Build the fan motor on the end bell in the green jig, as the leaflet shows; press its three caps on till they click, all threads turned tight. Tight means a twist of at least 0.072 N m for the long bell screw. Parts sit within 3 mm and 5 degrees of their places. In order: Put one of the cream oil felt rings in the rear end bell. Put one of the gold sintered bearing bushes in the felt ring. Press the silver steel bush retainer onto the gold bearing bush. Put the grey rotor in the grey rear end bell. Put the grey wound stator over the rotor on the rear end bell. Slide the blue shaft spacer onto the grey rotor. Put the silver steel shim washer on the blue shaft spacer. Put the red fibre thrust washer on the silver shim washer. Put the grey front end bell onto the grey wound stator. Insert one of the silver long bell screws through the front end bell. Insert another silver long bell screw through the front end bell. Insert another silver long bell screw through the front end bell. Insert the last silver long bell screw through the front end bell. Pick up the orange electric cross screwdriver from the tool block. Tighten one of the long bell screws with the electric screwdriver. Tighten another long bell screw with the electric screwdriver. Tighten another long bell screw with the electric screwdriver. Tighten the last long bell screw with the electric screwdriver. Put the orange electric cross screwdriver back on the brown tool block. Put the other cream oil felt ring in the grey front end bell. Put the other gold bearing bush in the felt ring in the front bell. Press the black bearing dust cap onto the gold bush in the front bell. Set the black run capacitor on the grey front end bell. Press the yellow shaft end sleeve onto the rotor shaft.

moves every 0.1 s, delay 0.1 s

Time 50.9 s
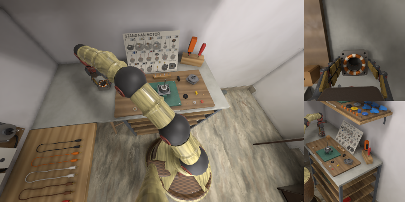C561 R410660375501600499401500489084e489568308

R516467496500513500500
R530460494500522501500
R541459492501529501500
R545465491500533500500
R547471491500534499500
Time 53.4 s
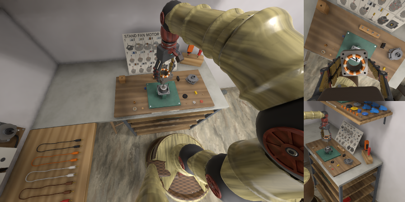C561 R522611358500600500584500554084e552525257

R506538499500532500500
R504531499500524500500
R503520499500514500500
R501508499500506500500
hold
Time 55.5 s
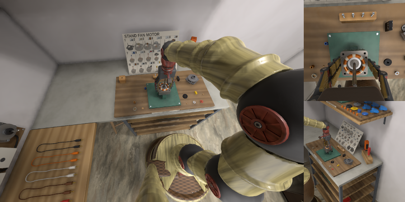C561 R525641357500600500599500514084e550528264

hold
hold
hold
hold
hold
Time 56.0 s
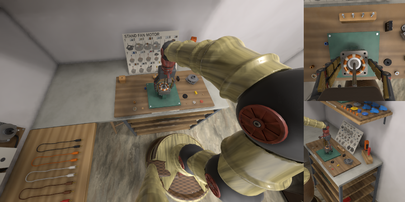C561 R525641357500600500599499514094e550528264

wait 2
R501490499
R501480499
R501465499500496499500
R501455499500491496500
R499448500499484493500
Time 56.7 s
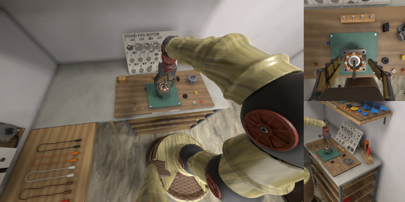C561 R525634357501600500599499516094e551527262

R498448500499478491460
R495450501498477490460
R489454502497480491460
R475473506497483492500
R462494509497484493500
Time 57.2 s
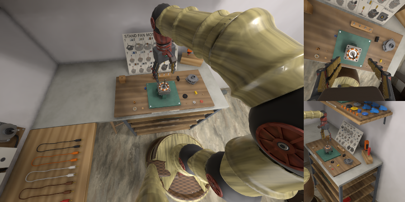C561 R523611358514599501588487545094e550525260

R456513510496480491460
R457522510494476489460
R459527509493475489460
R459530509493476490460
R461531508492477491465
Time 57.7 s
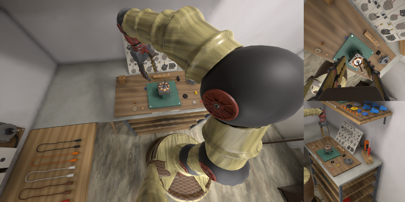C561 R501614363532595501560479577055e537529275

R463534508491477491500
R469538509490476490500
R477543509488475489500
R492546506487476489500
R506546504488479490500
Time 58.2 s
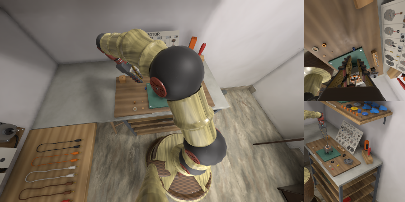C561 R484631367547588502522486596020e517541291

R514534502492485493500
R513520500496492497500
R508508499
R504502499500499500500
hold
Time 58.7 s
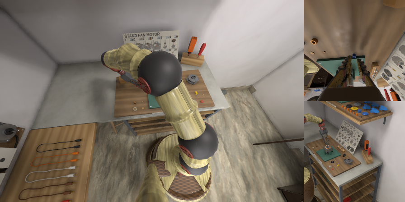C561 R486650369559581503495501600020e511547297

hold
hold
hold
R503502499
R506506499
R509511498
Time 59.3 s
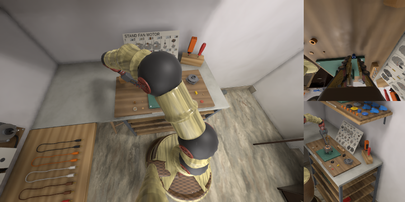C561 R487651369558581503494500600020e511547297

R510512498
R508510498
R506506499
hold
hold
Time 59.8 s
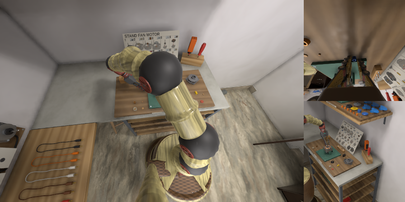C561 R490656369559581503494500600020e512548298

R501500499500500500490
hold
hold
hold
hold
hold
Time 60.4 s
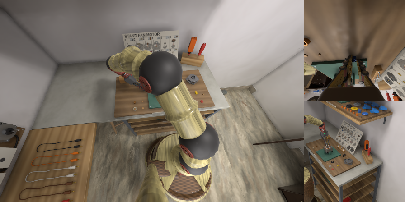C561 R491657369559581503494501600014e512548298

hold
hold
R501499499500500501496
R501499499500500501504
hold
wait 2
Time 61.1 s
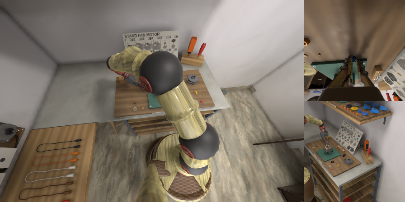C561 R491657369558581503494501600013e512548298

hold
hold
R501491499
R502480499
R505464498
R510453496500500499500
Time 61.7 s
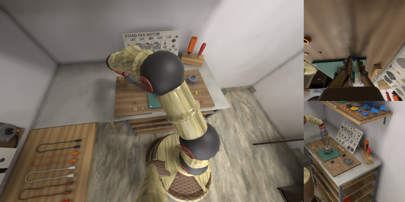C561 R491653369558581503494501600013e513546297

R516448494
R523450491
R530454489
R533457488
R532463489
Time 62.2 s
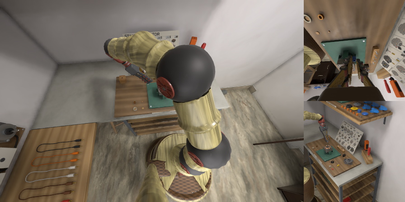C561 R500629366558581503494500600013e524536287

R530469490500500498500
R526476491
R523479491
R522481492
R521481492
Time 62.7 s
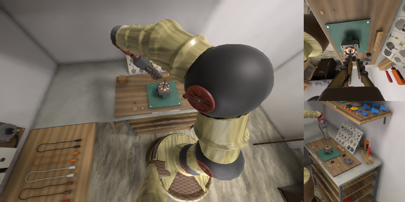C561 R513615362559581503494500600013e534530277

R522481492
R521483492
R517492493
R512501495
hold
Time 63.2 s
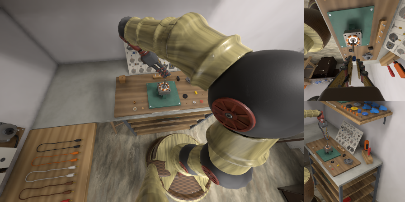C561 R524607358559581503494500600013e541527270

R502500499500500499500
hold
hold
hold
R498504499
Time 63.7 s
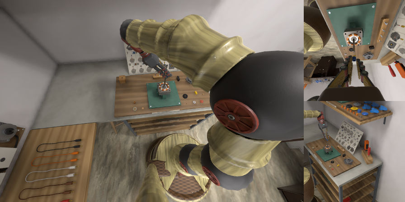C561 R526608358560580503494501600013e541527270

R494509499
R494510498
R497508498
R501506498
R502507499
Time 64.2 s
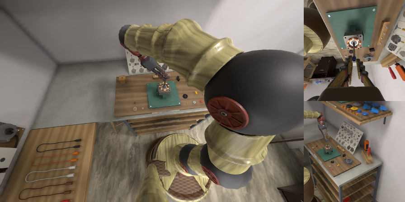C561 R523612357560580503494501600013e540528271

R501515499
R500524499
R501530499
R501529500
R501523499
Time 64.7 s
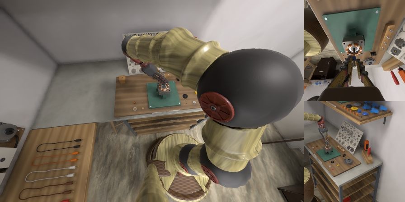C561 R523622358560580503494501600013e538529274

R501515499
R501507499
hold
hold
hold
R501498499500500500510
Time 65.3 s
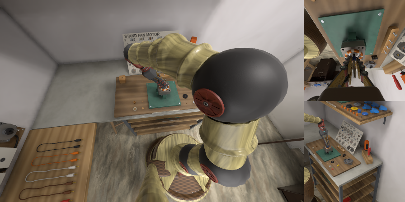C561 R524630358560580503494501600013e537531276

R501498499500500500507
hold
hold
hold
hold
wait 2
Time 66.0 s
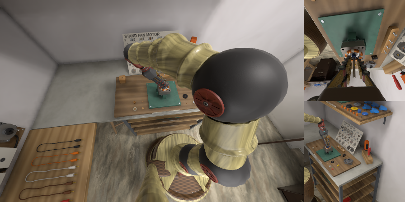C561 R524630358560580503494501600020e537531276

R501490499500501501500
R501479499501501502500
R502463498502503506500
R504451497503504509512
R508444497503505510500
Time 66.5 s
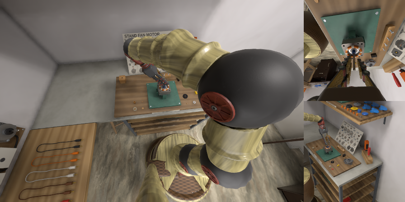C561 R524623357557582503496500600020e540529272

R514448495502505509500
R528465491501505508500
R542485486502504507500
R550503483502505508500
R550513483502506509500
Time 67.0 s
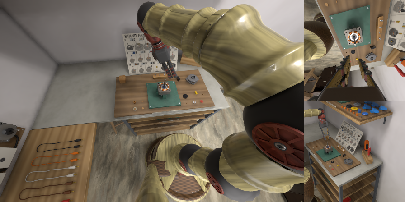C561 R532602355544590502504496600028e550525258

R549520484502506510500
R548523485502506509500
R547525484501506509500
R546527484501505508500
R543531486501505508500
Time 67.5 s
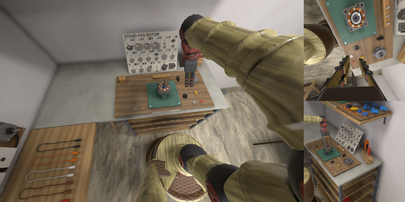C561 R557611348528596501515495599032e554525244

R539536487501506508500
R533542489501506509500
R526547491501506509500
R517551493500506509500
R510551495500506508500
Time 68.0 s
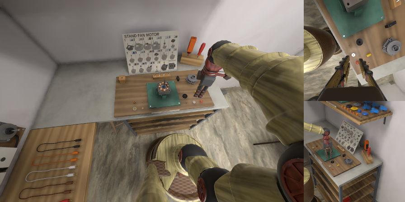C561 R577631342511599500526497597032e553526245

R505541498500504505500
R502527498500502502500
R500512498
R500503498501501500500
hold
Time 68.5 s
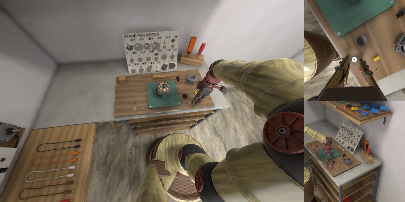C561 R581652340500600499533501594032e555528255

hold
hold
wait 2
R499499500
hold
hold
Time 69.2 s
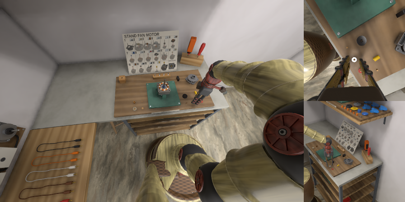C561 R581652340500600500533500594032e555528255

hold
R501505499
R502511499
R501513498
R501509499500499500500
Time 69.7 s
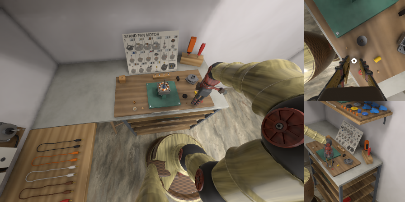C561 R581655340500600499533501594032e556528256

R500504499
R500501499
hold
R500499499500500500482
hold
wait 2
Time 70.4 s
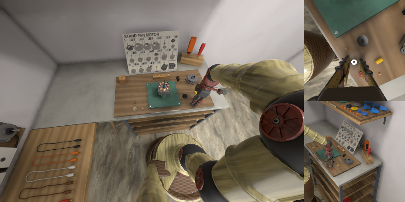C561 R581657340500600499532501595032e556529258

hold
hold
hold
hold
hold
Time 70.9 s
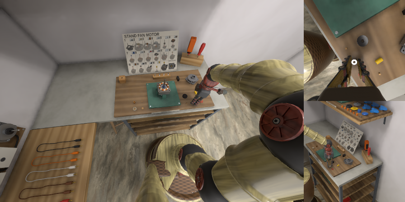C561 R581657340500600499532501595018e556529258

R501498499500500500495
hold
hold
R500499499
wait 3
R500490499
R498479500
R490466502
R481457506
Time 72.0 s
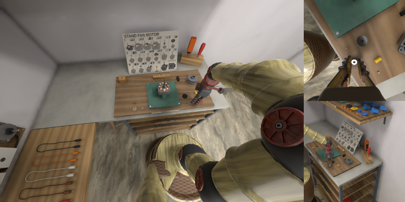C561 R581654340500600499533501595018e555528255

R471456509
R463460512
R458465514
R456468514
R456469514
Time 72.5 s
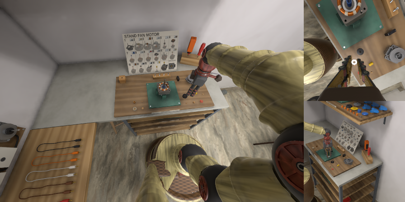C561 R565633345501600499533500595018e553526248

R456470513
R458472513
R462474512
R468478510
R473482508
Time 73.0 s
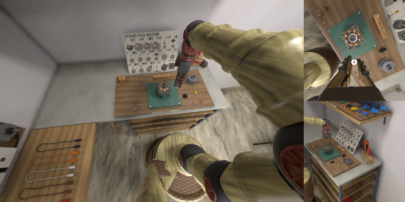C561 R543619352501600499533500594018e554525251

R476484507
R476484507
R476485507
R476488507
R482495506
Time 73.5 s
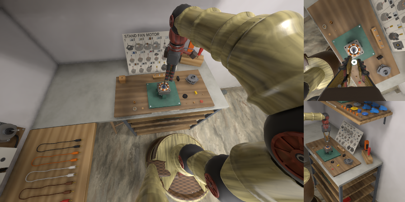C561 R530611356501600499533500594018e553525255

R488502504
R495504501
hold
hold
hold
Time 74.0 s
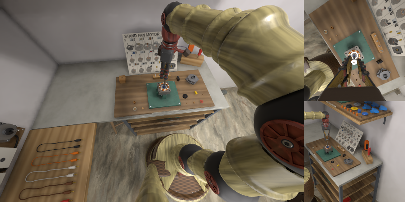C561 R523611358500600499533501594018e552525258

hold
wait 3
R502498498
hold
hold
R501498499
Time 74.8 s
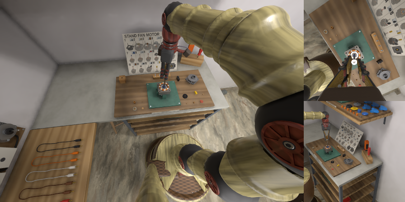C561 R523611358500600499533501594018e552525258

hold
R502501499
R505507498500500501500
R506510497500500502500
R504509497
R502506498
R501506499
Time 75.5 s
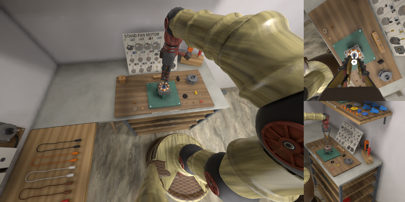C561 R525615358499600499533501594018e552525258

R501510499
R501518499
R501525499
R501530499
R501527499
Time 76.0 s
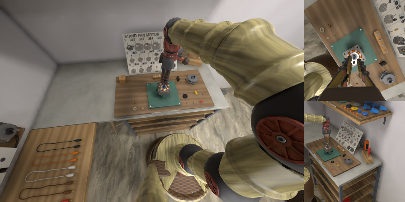C561 R525623358499600499533501595018e551526260

R501518499
R501509499
hold
R501499499
hold
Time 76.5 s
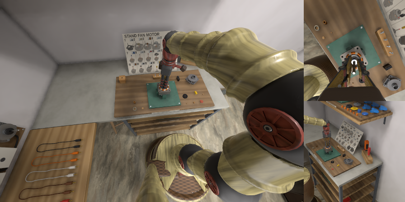C561 R525632358499600499533501595018e551527262

hold
R501499499500500500510
R501499499500500500508
hold
R501498499
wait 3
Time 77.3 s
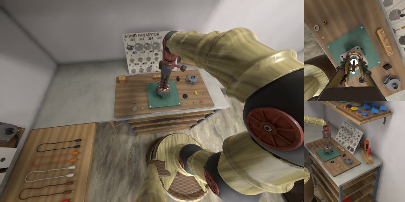C561 R525632358499600499533501595026e551527262

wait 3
R501489499
R501478499
R502461499
R503451498500500500508
R504444498
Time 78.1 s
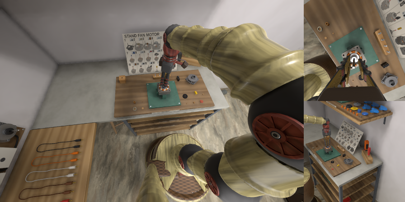C561 R525624358499600499533501595026e552526260

R507445497
R515448496
R525457494
R538481491
R547506489
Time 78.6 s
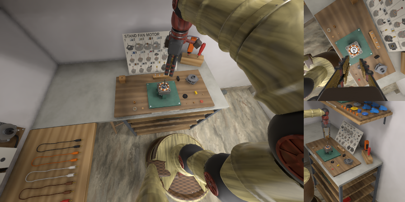C561 R531598356499600499533501595034e553524253

R551524487500500499500
R549529487
R548532487
R547533488
R547534488
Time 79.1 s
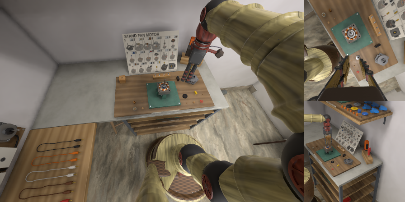C561 R555608351498600500532501595034e554525247

R546535488
R546535488
R546535488
R544537488
R541540489500501498500
